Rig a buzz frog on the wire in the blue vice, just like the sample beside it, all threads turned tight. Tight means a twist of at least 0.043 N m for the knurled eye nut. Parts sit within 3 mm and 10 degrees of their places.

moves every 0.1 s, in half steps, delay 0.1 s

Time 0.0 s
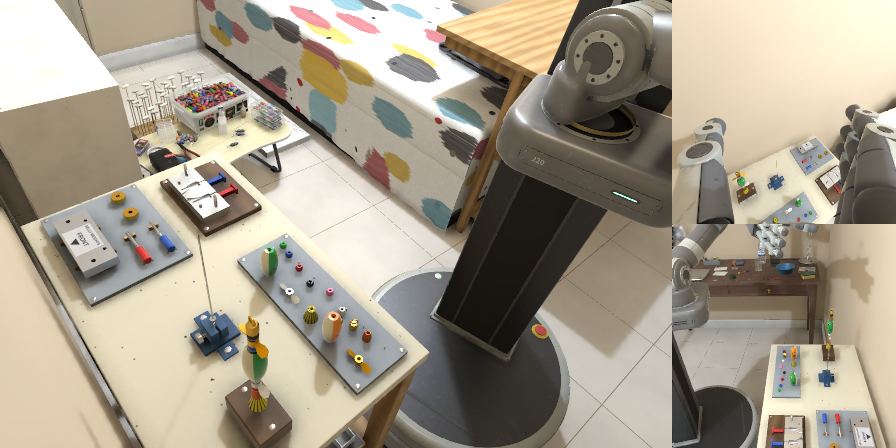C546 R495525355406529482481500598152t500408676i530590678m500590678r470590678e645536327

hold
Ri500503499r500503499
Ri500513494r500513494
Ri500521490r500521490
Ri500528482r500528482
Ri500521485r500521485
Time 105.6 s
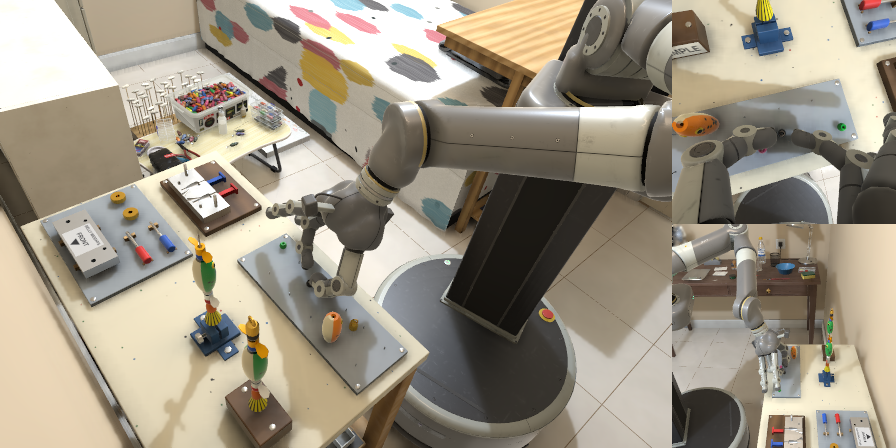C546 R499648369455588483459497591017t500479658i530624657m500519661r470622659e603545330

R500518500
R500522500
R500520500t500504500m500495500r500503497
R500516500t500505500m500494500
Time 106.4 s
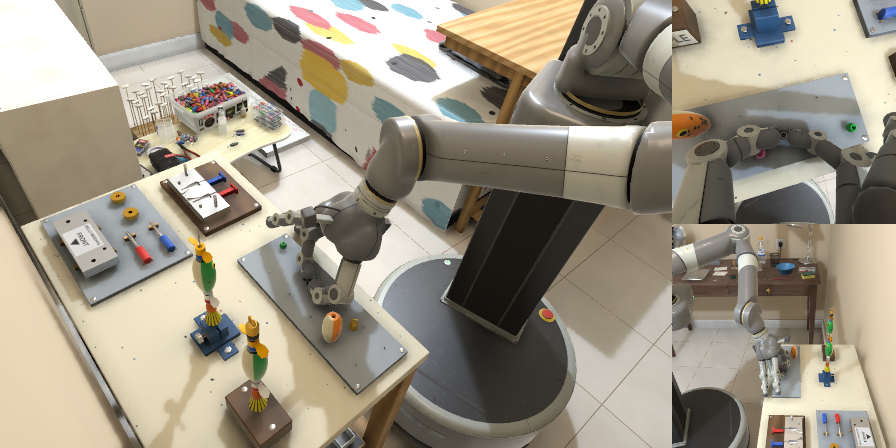C546 R499653369455588483459497591007t500483658i530624657m500513661r470621660e602550329

Rt500501498i500498502m500496496r500502498
Ri500496504r500499501
R500496500t500503499i500494505m500496499r500496503
R500490500t500503499i500492506m500495498r500494505
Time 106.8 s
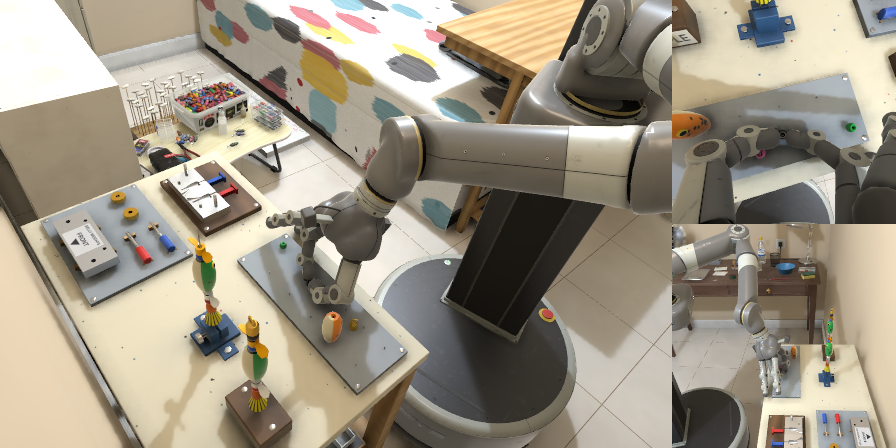C546 R499653369455588483459497591006t500483657i530623658m500512659r470620661e602550329

R500486500i500492506r500493506
R498480501t500502499i500492506m500497498r500493505
R492464494i500493505r500498502
R483446487i500494504r500499501e503458509
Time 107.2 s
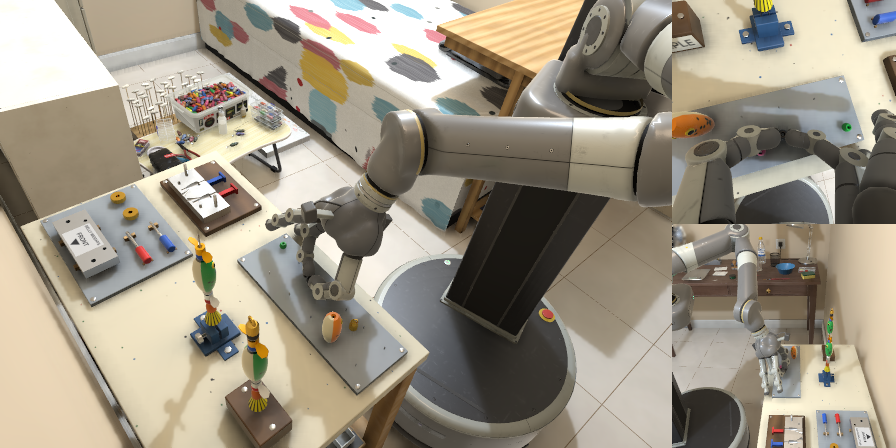C546 R498650369455588483459497591005t500484657i530614665m500512660r470613666e603547329

R472428480500498500500i500494504r500499500e502450512
R464418474i500497502r500500499e501446515
R458414470500498500500
R456414468500496500500r500497501
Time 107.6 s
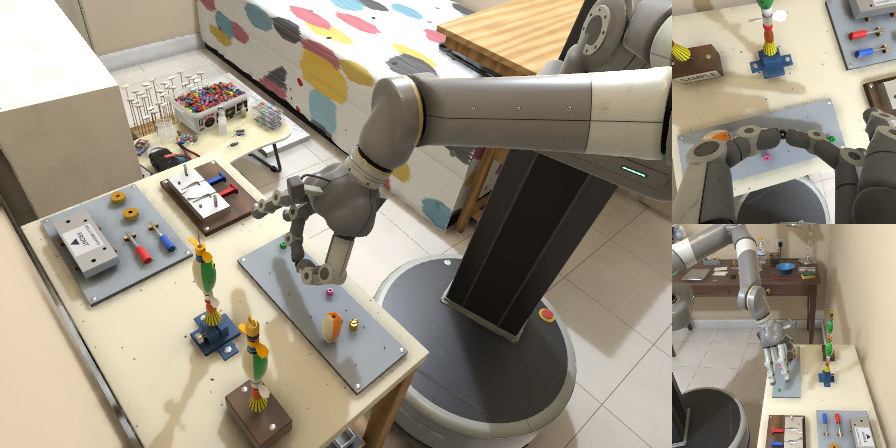C546 R493635365455588482458497591005t500484657i530607670m500512660r470611668e603536332

R455414466500496500500
R455414466
R455414466500498500500e490468516
R453416467500496500500e485478513
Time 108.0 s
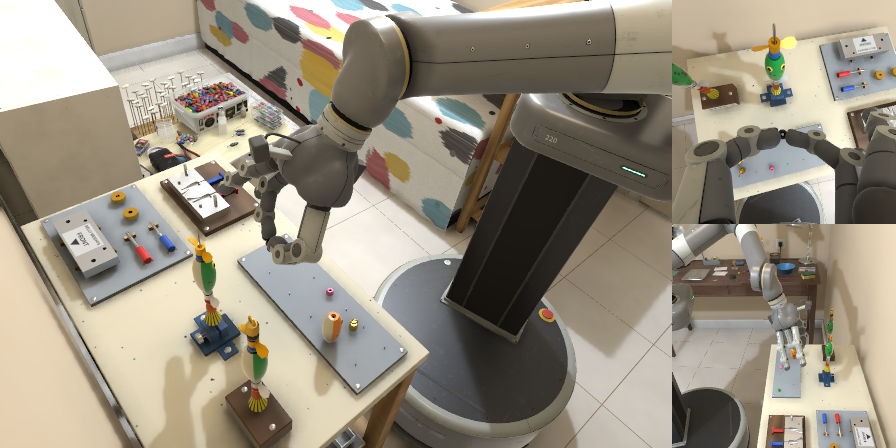C546 R483616357456588482456497590005t500484657i530607670m500512660r470608669e601525336

R451426466500496500500
R450438464500496500500
R456460468
R467482477498498501500
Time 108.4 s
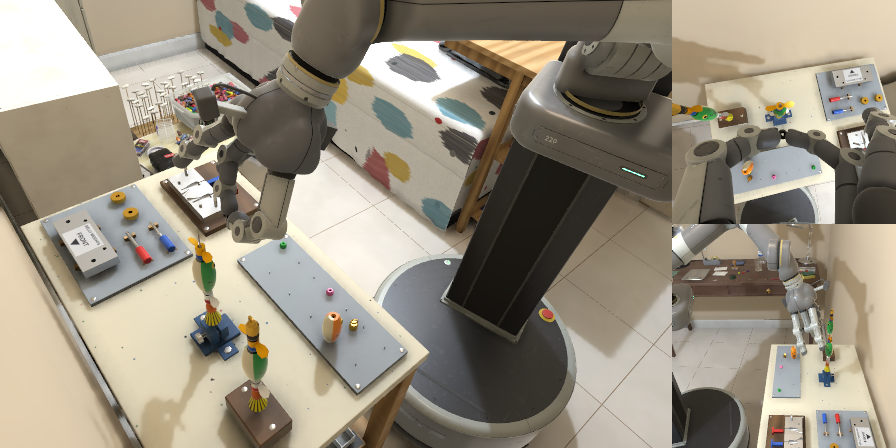C546 R472599350456588481454496589005t500484657i530607670m500512660r470608669e597521339

R480498485i500499501m500496498r500498502
R491502492m500497498
R497504497r500499501
R500504500
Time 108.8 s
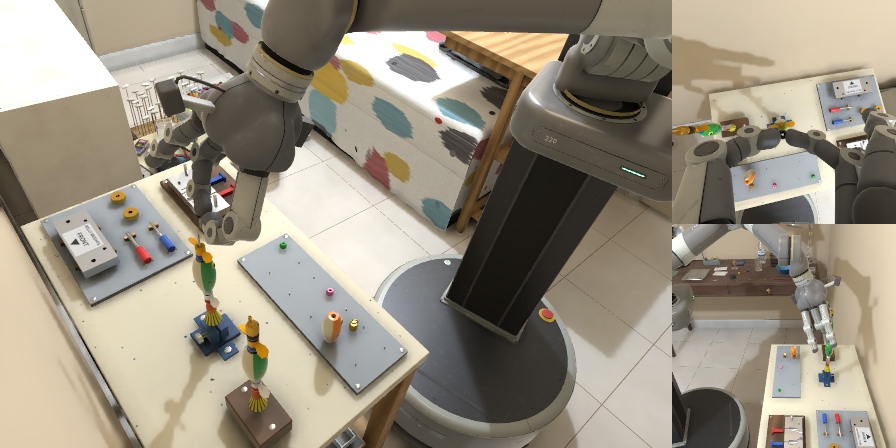C546 R467597346457588480453497588005t500484657i530607670m500512660r470607670e593522340

Ri500500499
hold
R500500500
hold
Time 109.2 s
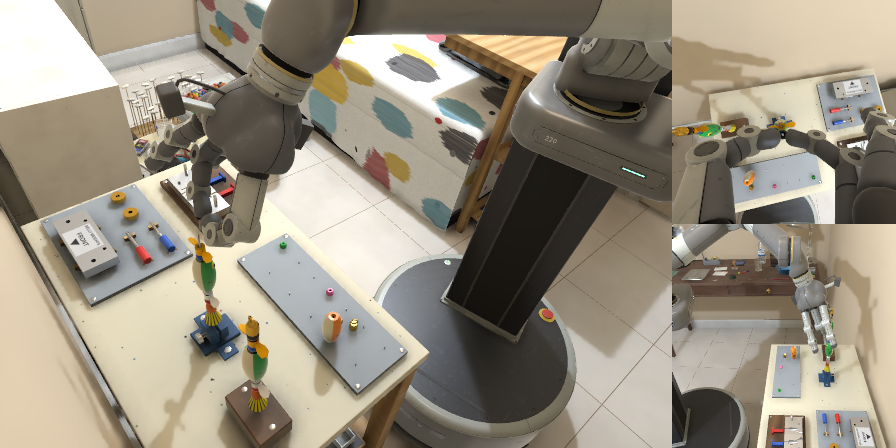C546 R467597346456588480453497588005t500484657i530606670m500512660r470607670e593522339

hold
R497502499499500504500
R495504497496498508500
R492506496494498508500
R492506496494500508500
